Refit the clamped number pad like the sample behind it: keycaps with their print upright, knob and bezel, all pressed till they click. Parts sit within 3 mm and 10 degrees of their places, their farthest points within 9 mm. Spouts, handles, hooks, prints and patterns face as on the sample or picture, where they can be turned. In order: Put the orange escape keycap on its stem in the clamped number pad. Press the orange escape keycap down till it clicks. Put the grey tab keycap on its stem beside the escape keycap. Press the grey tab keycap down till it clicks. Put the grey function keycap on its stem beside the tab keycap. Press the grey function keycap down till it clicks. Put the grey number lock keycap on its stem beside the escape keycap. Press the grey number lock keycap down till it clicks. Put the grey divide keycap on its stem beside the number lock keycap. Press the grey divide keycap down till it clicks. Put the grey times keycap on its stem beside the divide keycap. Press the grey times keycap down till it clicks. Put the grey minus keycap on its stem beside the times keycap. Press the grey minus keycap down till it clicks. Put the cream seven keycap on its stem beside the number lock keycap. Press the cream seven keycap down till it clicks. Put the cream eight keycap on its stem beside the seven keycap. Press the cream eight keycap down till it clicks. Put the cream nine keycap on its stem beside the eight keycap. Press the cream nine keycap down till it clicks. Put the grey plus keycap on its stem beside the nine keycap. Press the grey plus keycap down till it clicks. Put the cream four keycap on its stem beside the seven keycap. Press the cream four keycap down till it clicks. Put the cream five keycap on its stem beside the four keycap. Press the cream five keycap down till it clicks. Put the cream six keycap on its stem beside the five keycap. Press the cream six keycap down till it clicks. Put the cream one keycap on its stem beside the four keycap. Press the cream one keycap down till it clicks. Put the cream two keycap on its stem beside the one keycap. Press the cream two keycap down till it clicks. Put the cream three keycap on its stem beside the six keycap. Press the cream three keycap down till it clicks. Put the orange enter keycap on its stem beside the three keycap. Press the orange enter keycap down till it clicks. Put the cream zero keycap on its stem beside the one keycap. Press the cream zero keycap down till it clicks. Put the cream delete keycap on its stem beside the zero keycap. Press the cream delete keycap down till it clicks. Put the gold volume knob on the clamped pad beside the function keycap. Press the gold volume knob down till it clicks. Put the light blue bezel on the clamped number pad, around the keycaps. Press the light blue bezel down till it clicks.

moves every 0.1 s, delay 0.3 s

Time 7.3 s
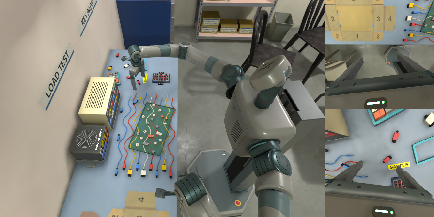C555 R457772494500600501537499593128e535722524 L516717285500600500491500600128e564675220

R524499437e484501489
R524500437499498499500e481499487
R525500437e479500485
R525499438499498500500e477498483
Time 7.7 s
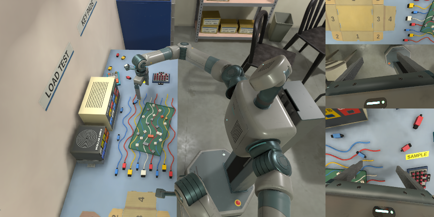C555 R464772476499600501535499594128e533722523 L516717285500600500491500600128e564675220

R525500438e474497480
R524500438e471500475
R524500438499499499500e469497473
R523500441499498499500e468498469
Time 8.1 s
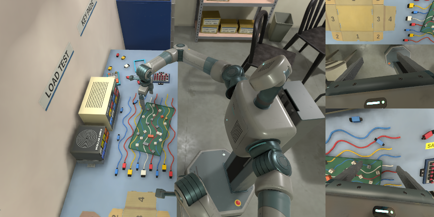C555 R473772452500600501533499594128e524722516 L516717285500600500491500600128e564675220

R522500446e470494471
R518499456499498500500e475491475
R514499467e481492480
R509499480
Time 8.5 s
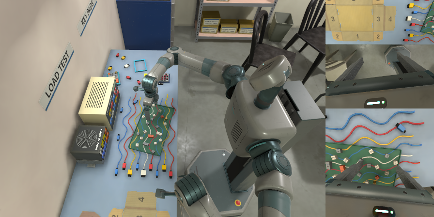C555 R480773434500600501532499595128e517721509 L516717284500600500491500600128e564675220

hold
hold
hold
hold
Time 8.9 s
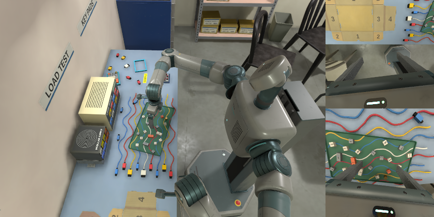C555 R486773421500600500531500595128e509719501 L516717284500600500491500600128e564675220

hold
hold
R500500501
hold
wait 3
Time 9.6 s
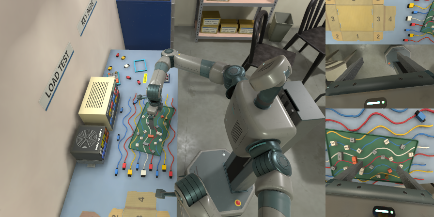C555 R486773421500600500531500595128e509719502 L516717284500600500491500600128e564675220

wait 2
R499499493
R496499485500499500500
R492499471
R488499460
R485499451e469494453
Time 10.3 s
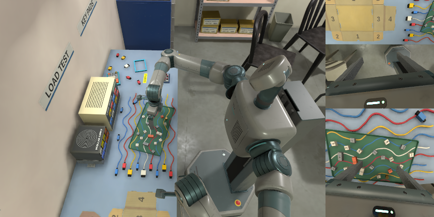C555 R485773419500600500530500595128e508719500 L516717285500600500491500600128e564675220

R484499449e470489453
R487498456e475488458
R490498466
R495498480
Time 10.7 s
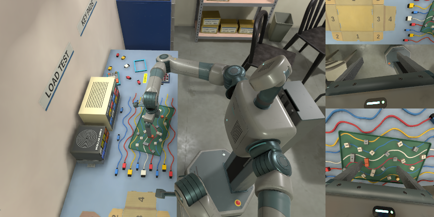C555 R480773404500600500530500595128e499718486 L516717284500600500491500600128e564675220

R498499491
hold
hold
hold
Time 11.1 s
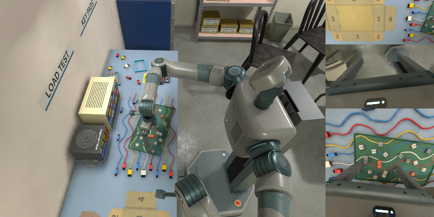C555 R478773395500600500530500595128e495716478 L516717284500600500491500600128e564675220

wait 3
R502495503500504500460
R504492506500508500460
R508491515500514500460
R513494525500519500460
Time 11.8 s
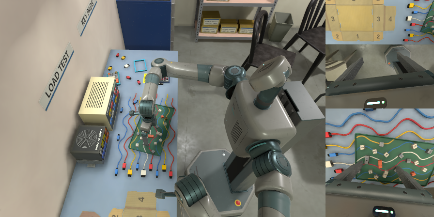C555 R477773395500600500530500595128e495716478 L516717284500600500491500600128e564675220

R518497535500522500460
R521499540500523500474
R523499543500524500500
R524499543500524500500
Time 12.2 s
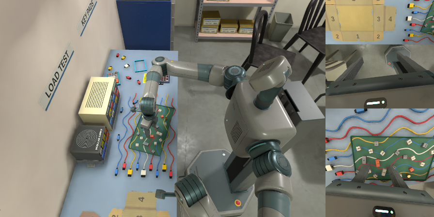C555 R480770400500600500546500589042e498715484 L516717284500600500491500600128e564675220

R524499544500524500500
R523500543500523499500
R522502541500523499500
R520506537500523499500
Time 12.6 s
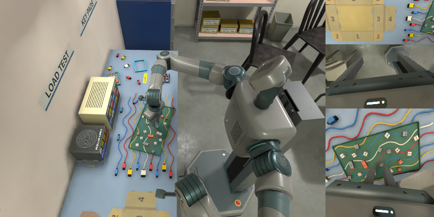C555 R487770414499600500568500573026e506716498 L516717284500600500491500600128e564675220

R515510528501524500500
R510512518501523500500
R506510508500516500500
hold
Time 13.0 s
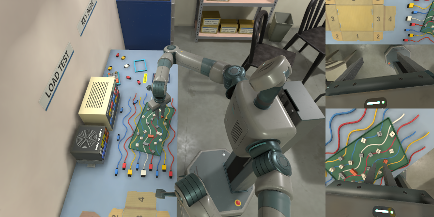C555 R493771426500600500584500555026e514716508 L516717284500600500491500600128e564675220

R501501501500503500500
hold
hold
hold
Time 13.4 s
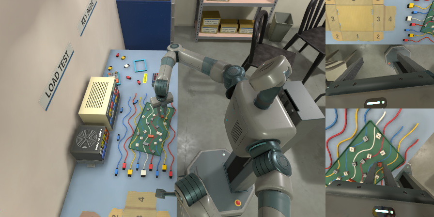C555 R495774431500600500593500536026e518717512 L516717284500600500491500600128e564675220

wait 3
R501506500
R501512499500501500500
R501516499
R501514500
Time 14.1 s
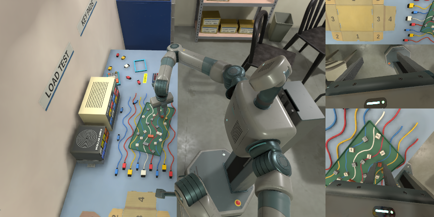C555 R495774431500600500593500536026e518717512 L516717284500600500491500600128e564675220

R501509501
hold
hold
R501499500500500500486
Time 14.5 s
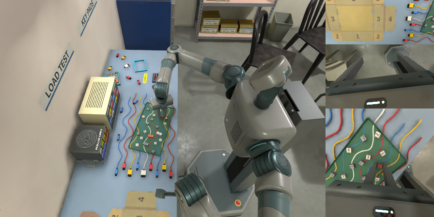C555 R495779431500600500594500535026e519720512 L516717284500600500491500600128e564675220

hold
hold
hold
hold
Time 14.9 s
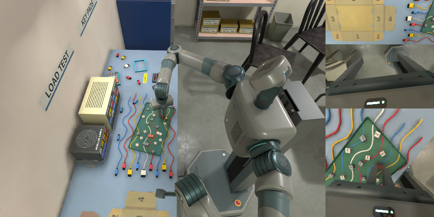C555 R496780431500600500594500535016e519720512 L516717284500600500491500600128e564675220

hold
R501491500500501500500e498493500
R500483503500502500500
R498475514500504500500
R497473529500506500500
R494478547500508500500
R493487560500508500500
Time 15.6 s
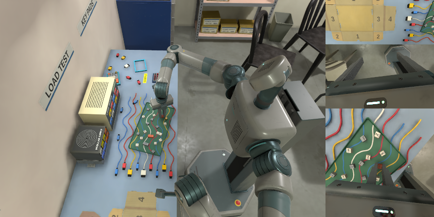C555 R495778431500600500594500534016e519718512 L516717285500600500491500600128e564675220

R491494568500509500500
R491498571500508500500
R490499571500508500500
R490499571501508501500
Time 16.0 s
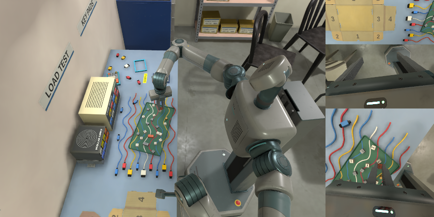C555 R493771444500600500596500526016e528713521 L516717284500600500491500600128e564675220

R491499571501508501500
R491499571501508501500
R491499571501508500500
R490498570501508500500
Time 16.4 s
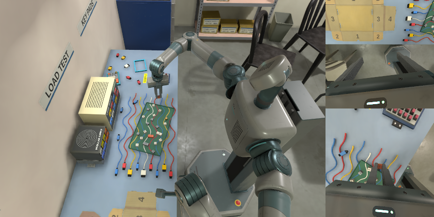C555 R489770470501600500599500516016e548707534 L516717285500600500491500600128e564675220

R490499567501509500500
R491499562501509501500
R494501551501508501500
R496502537501508501500
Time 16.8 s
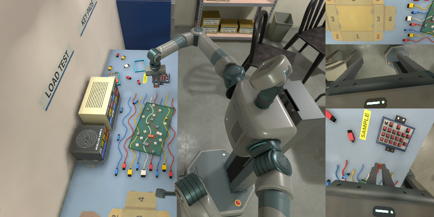C555 R485770494501600500600499507016e558704538 L516717285500600500491500600128e564675220

R498502521
hold
hold
R501499500
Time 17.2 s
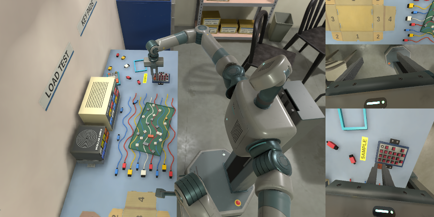C555 R483771510500600500600500498016e562703539 L516717285500600500491500600128e564675220

hold
hold
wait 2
R501499498
hold
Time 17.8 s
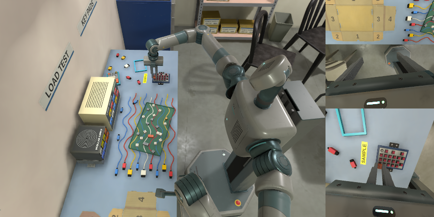C555 R482771512500600500600500496016e563703539 L516717285500600500491500600128e564675220

hold
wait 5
R501505501
R501510502500501500500
R502513502
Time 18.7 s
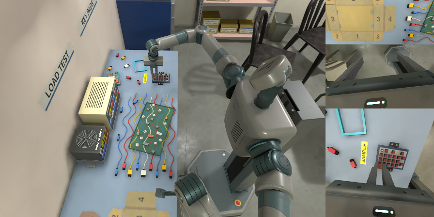C555 R482771512500600500600500496016e563703539 L516717285500600500491500600128e564675220

R501511501500501500510
R501506500500500500504
hold
hold
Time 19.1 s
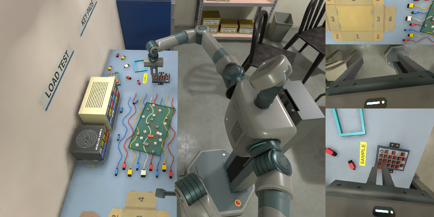C555 R482775512500600500600500495025e563704539 L516717285500600500491500600128e564675220

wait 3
R501496499
R501494499
R501493499
R501494500
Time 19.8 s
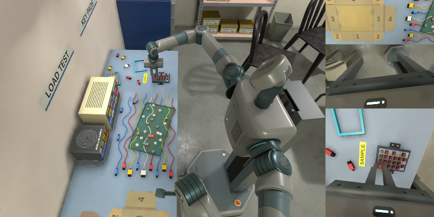C555 R482776512501600500600499495020e563704539 L516717285500600500491500600128e564675220

hold
hold
hold
R501498499500500501480
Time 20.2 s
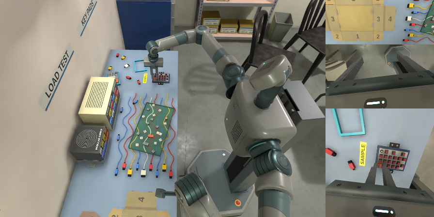C555 R482774512501600500600499495020e563704539 L516717285500600500491500600128e564675220

hold
hold
R501499500
R501501500
R501504500
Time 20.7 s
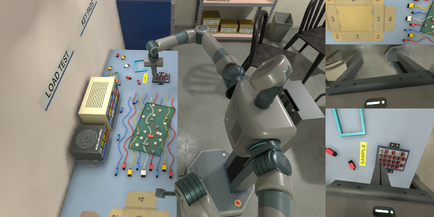C555 R482774512500600500600500495000e563703540 L516717285500600500491500600128e564675220

R501505500
R501504499
hold
hold
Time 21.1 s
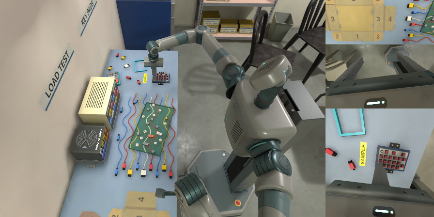C555 R482775512500600500600500495000e563703540 L516717285500600500491500600128e564675220

hold
R501514500
R501524500
R501525500
R501525500
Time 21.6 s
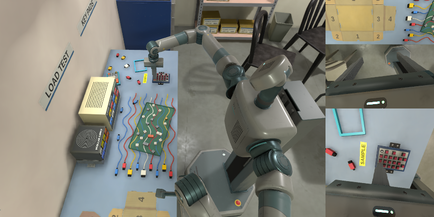C555 R482775512499600500600501495000e563704540 L516717285500600500491500600128e564675220

R501525500499500498500
hold
hold
hold
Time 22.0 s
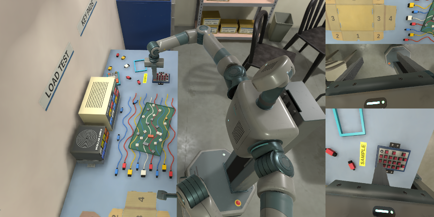C555 R482775512498600501600502494000e563704539 L517717284500600500491500600128e564675220

R501511500
R501498499
R500488494499501499500
R499481486499503500525e493495499
R497481469500506500500
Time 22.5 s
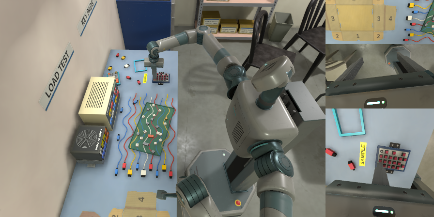C555 R482775512500600500600500495000e563704539 L516717284500600500491500600128e564675220

R495486453500508500500
R492493442500509500500
R490498439500510500500
R490499438500511500500
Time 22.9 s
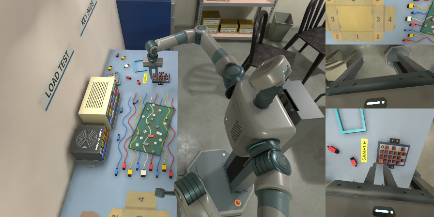C555 R481770504500600500599500489025e559704538 L516717285500600500491500600128e564675220

R491499437500511500500
R492499437500510500500
R491499437499510500500e455509475
R491499437499510500500
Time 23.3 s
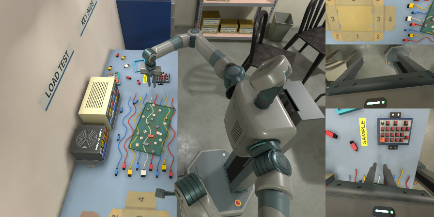C555 R478770486500600500598500478025e550706535 L516717285500600500491500600128e564675220

R491500438500510500500
R491501441500510501500
R492504446500510501500
R495509459499511500500
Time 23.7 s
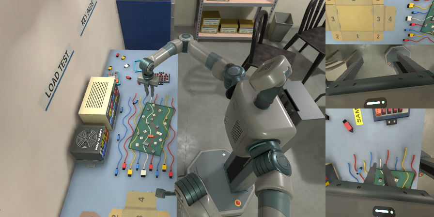C555 R475770465501600500594500467025e536710527 L516717285500600500491500600128e564675220

R497513473499510500500
R499512486499507500500
hold
hold
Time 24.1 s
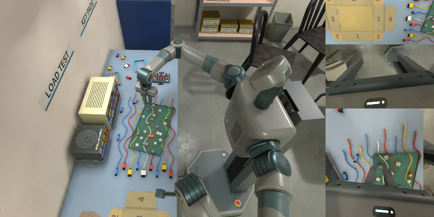C555 R472772447500600500589500454025e522714516 L516717284500600500491500600128e564675220

hold
hold
hold
hold
hold
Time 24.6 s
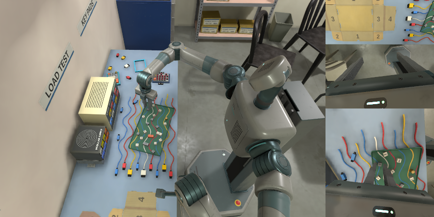C555 R472774446500600500588500452025e521715515 L516717285500600500491500600128e564675220

hold
hold
R501499501
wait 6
R501506500501501500500
R501513500501502500500
R502516500
R501514500500502500500
R501509500
